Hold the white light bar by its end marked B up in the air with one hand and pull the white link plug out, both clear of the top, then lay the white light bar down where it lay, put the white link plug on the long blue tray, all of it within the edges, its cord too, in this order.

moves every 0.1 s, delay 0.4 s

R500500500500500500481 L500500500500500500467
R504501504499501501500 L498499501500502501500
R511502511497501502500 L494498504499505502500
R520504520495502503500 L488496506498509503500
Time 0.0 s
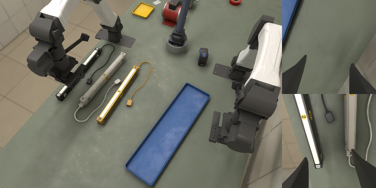C558 R438683386501600501592499461075 L573683328499600501592501460075

R527504527492503505500 L482494510496513505500
R532505531490503506500 L476491511495517506500
R534507536489504506500 L474490512495519508500
R536509539489504506500 L472489512495520508500
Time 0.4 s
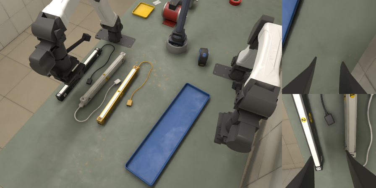C558 R439684388501600500592500460056 L572683328499600501591502458042

R538510540489504506500 L473490513495520508500
R539510540488504507500 L472490513495520508500
R538511541488505507500 L473490514495520508500
R537511542489505506500 L473490514494521508500
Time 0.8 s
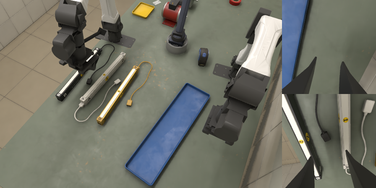C558 R450686398494599489590500457056 L564681331492600497581505442042

R536511542489505506500 L473490514494521508500
R534511539490504506500 L473491513495520508500
R530511537491504506500 L474491512495518508500
R524510532493504505500 L478493511496515507500
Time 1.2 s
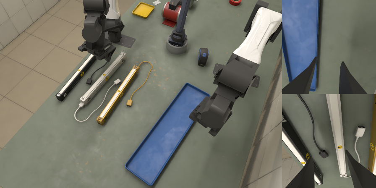C558 R464689412486596476588501452056 L555678335483598495565508425042

R518508525494503505500 L482494509497513505500
R512506517496502504500 L488495506498509504500
L492496504
R501503506499501501500
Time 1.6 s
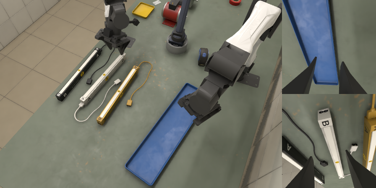C558 R476692424480591465586500449056 L547676339474596495547508412042

hold
hold
R495509501502499502500 L498496501
R493522498504498502500
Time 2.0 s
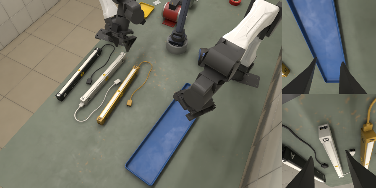C558 R481693428476589461585500447056 L544675341471595496539508408042

R491533493505496502500
R491538489504497500500
R491536488503497500500
R491533490
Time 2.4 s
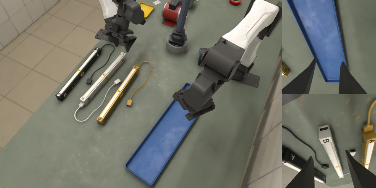C558 R480695429476589462585500447056 L543675341471595496539508408042

R493524493
hold
hold
R499506500501500500460
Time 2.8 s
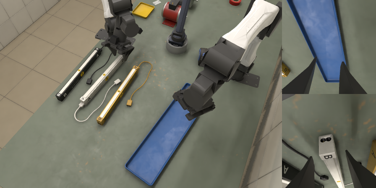C558 R477706425477590464587503450056 L543675341471595496539508408042

R499506500501500500460
R498506502501500500460
R498506503501501500475
hold
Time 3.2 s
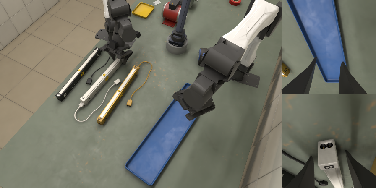C558 R476710424477591464587503451056 L543675341471595496539508408042

hold
R498503502
R499494500498501501500
R500483498496501502500
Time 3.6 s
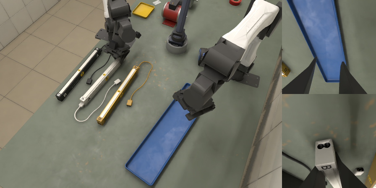C558 R477710423478590464587502451021 L543675341471595496539508408042

R500471497493501503500
R501459492490501503500
R501452490488501503500
R500451490489501503500
R499456492490501503500
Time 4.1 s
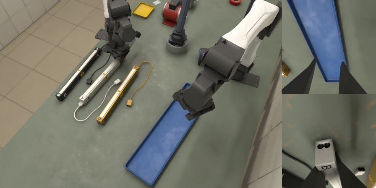C558 R476709424477590464587503451021 L543675341471595496539508408042

R499464494492501503500
R499475495
hold
R499490494495501501500
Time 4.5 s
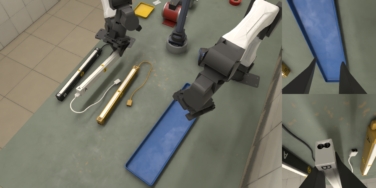C558 R477696423474587457587502450021 L543675341471595496539508408042

hold
hold
hold
R494490490496498501500 L493495503498505503500
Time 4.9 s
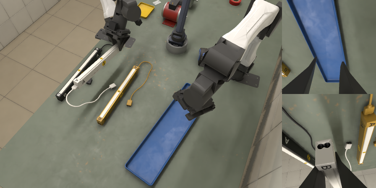C558 R477689423472584454587502450021 L543675341471595496539508408042

R489488485497494502500 L488493506497509504500
R483486480498490503500 L481492509496513506500
R478484477499487504500 L477490511495516508500
R475483475499484504500 L474488512495519509500
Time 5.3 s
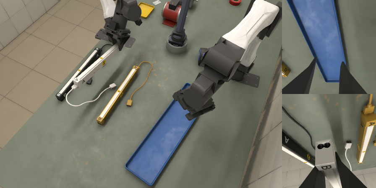C558 R477688423472584454587502451021 L543675341471595496539508408042

R474482475499482505500 L473488513494520509500
R473482476499481506500 L472487514494521509500
R473481478499481506500 L470485514493521510500
R474480481499481506500 L470484513494522510500
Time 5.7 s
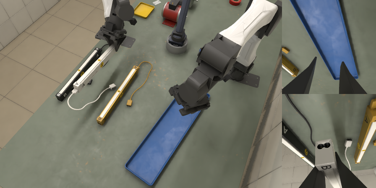C558 R472686419474584453591506460021 L539674343466594497527507404042

R476479484499481506500 L469483512493522511500
R477479487499481506500 L467482512493522511500
R478480491499481506500 L467485513494521510500
R480481497500481506500 L467487514494521510500
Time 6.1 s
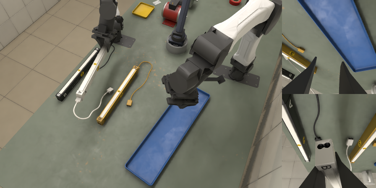C558 R463683415479585452597513481021 L530672348459591502504504400042

R482481502500480506500 L467491513495521509500
R483481506500480506500 L468493513495521508500
R484481508500480506500 L467493512495521508500
R485480510500481506500 L467492513495522509500
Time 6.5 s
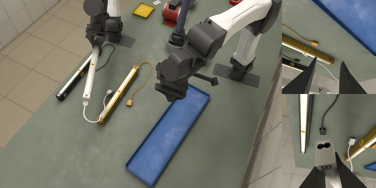C558 R455678412485586451598519503021 L521668353451587507479496402042

R486479512500481506500 L467491514495522509500
R486479513500480507500 L468491515495522508500
R486480514500480507500 L470491515495521508500
R487482513500481506500 L472493515496520507500
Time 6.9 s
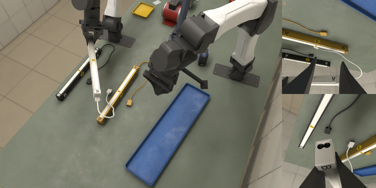C558 R450674416491587452593524527021 L512665357445582514458488410042

R489483511500483505500 L475494515497519506500
R491486507499486504500 L478496513497516505500
R493489504499489503500 L483497510498512504500
R496492501 L490499507499508502500
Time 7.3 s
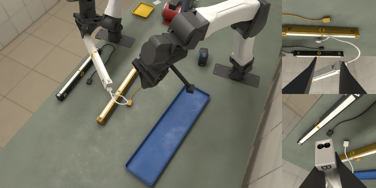C558 R445670421496589454583528548021 L502661361442578523439477424042

hold
hold
hold
hold
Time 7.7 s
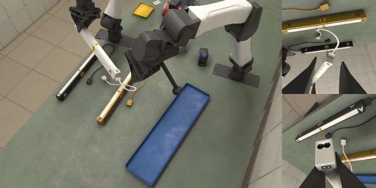C558 R442666426499590456572531562021 L494659365441575530428469437042

L490511509501504501500
L483520515501507502500
L475529520501509504500
L472534521501509504500
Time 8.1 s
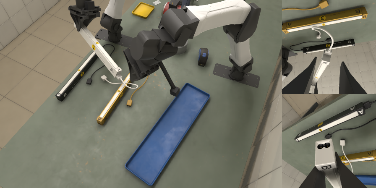C558 R441666426499590457571531564021 L494659365442575532427468439042

L472533519501507504500
L474531517
L479527514
L483524511
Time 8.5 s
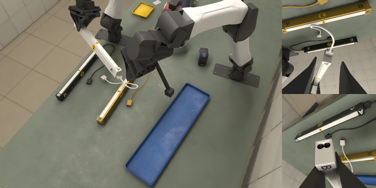C558 R441666426499590457571531564021 L489662369441573535425466443042

L490518507
hold
L498510502
hold
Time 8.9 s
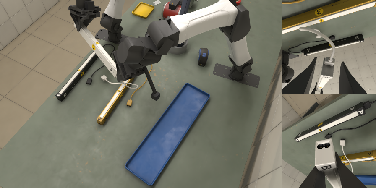C558 R441666426499590457571531564021 L481671374440570538423463448042

L499509501
L501504499500498500500
L502500496500497501460
L503499497500498501460
L503494499499499501471
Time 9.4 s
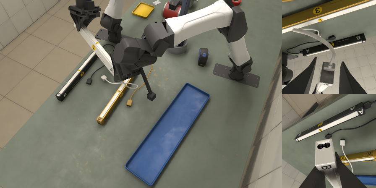C558 R441666426499590457571531564021 L479673375440570539423462448042

hold
R498495497497500501500 L504494495499498501500
R494495501499502503500 L509498483497494499500
R490495506502504505500 L515503470495491496500
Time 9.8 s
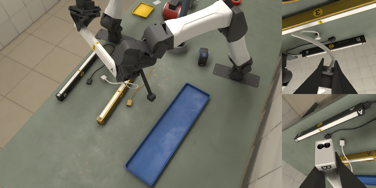C558 R442666426500590457571531564021 L479674375439569538424463447017

R486495511504506507500 L521508458494487493500
R483495516506507508500 L527511448493484491500
R481495520507508510500 L532513440492482489500
R479494523509509511500 L536515433491480488500
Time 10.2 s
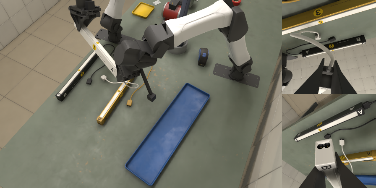C558 R442666426500590457570531564021 L479674374439569538424462446017

R477494525510510512500 L540517429490479486500
R476494528511510512500 L542519427489478485500
R477495529511510513500 L542520429489479485500
R487495517506506508500 L528515460493487490500
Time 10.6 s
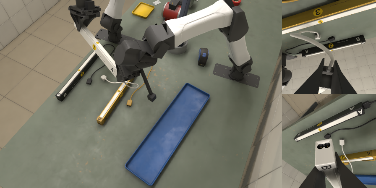C558 R441666427499591457571531564021 L480674373439570537425463445017

R493495509503503505500 L514511491
hold
hold
L504503504500500497500
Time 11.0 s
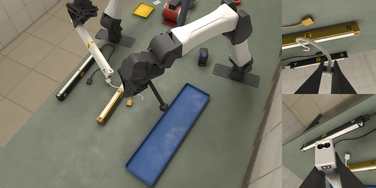C558 R436666432489593465573531561021 L488677355439577520433464435017

hold
hold
hold
R502501496499504500500 L498492507499497502500
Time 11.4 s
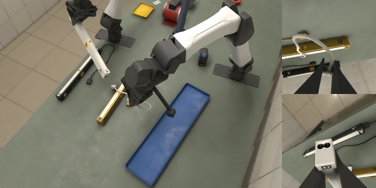C558 R435666435486594469573531560021 L490679351442580516434465434017

R506506492498508499500 L494483512498494506500
R510511485497513497500 L491471517497492510500
R513515479497515496500 L489461520496491512500
R514517476496517495500 L486453523497489513500
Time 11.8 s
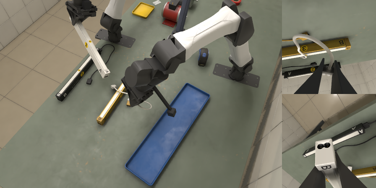C558 R435666435486594469573531560021 L491680352443580516434466434017

R515517474495518495500 L484449525498489514500
R516517474494519495500 L484447527500488513500
R516517474494519495500 L486447527501488513500
R516517475494519495500 L484444526502487513500
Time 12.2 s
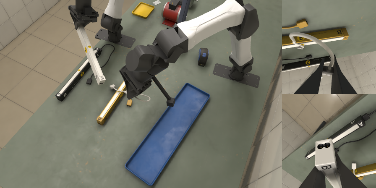C558 R439669430485594470582529549021 L488672357435575508443458429017

R516517476495519495500 L482438526502486514500
R517516476494519496500 L483435524503486515500
R517516477494519496500 L485438522504486514500
R519516479494519496500 L491450515506486511500
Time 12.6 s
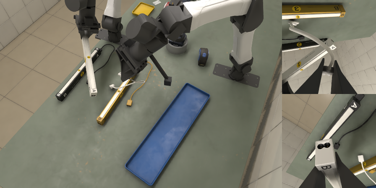C558 R444675423484593468593526528021 L483658366426567499459453422017

R520516483494518495500 L497462507507485509500
R523514489493518495500 L506476495509485507500
R525512495492519495500 L514486485510484506500
R527512501492519496500 L522492479510485506500
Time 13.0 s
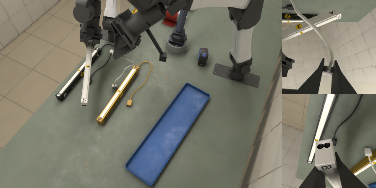C558 R450680416482593467598521506021 L478638373417555488480451415017

R529513507492519496500 L532492470510484506500
R531514512492519496500 L539492462510483507500
R532516515492519495500 L542491458510482508500
R532519516493518495500 L544493456510483507500
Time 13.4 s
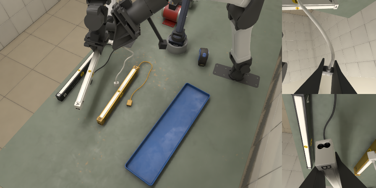C558 R458685414481592466598514484021 L479631371416550479499460408017

R528524516494516496500 L545495456510484506500
R519533513496512498500 L544497455510484505500
R510539508498507500500 L544498454510484504500
R503539502 L543498456510484503500
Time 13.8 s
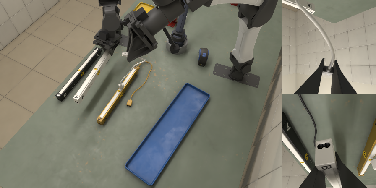C558 R469691418479591464592507462021 L492630359419549469519472406017

R500535499 L542499458510485502500
R500528498 L541498463509486501500
R500521498499501501500 L539494465508486502500
R500513499 L533494468508486501500
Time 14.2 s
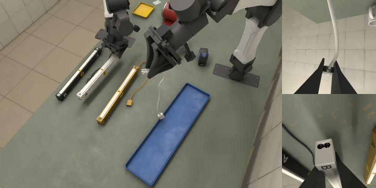C558 R476702423477591465587503451021 L506630343423550459538484409017

R500510501500501501525 L527499471508486500500
L519502477508487499500
L514504484507488499500
L508502490505491499500
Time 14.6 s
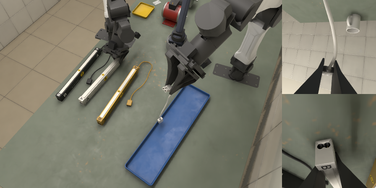C558 R476710423477591464587503451021 L519630330430554452553493415017

R509508495
R511500498
R513489502
R514472507499500495500
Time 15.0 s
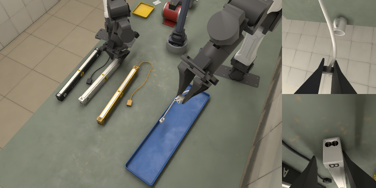C558 R474710424473590466586508450046 L525631323438558448564499423017

R511454508
R506443505
R500443505
R497452506
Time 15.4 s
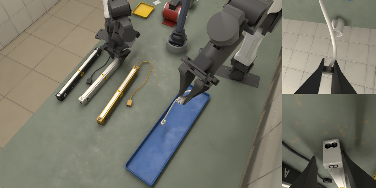C558 R475708426473590466586507450046 L526631323439559447565500424017

R497463506
R498477504
hold
hold
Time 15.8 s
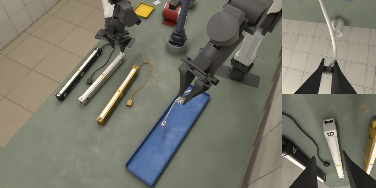C558 R476691427476590464587504450046 L526631323439559447565500424017

hold
hold
hold
hold
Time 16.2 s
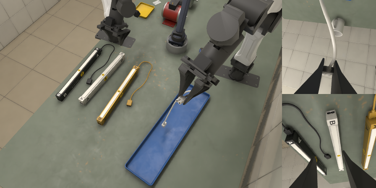C558 R475684429476590465587504450046 L526631323439559447565500424017

hold
hold
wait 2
L502502497
L506510497501498500500
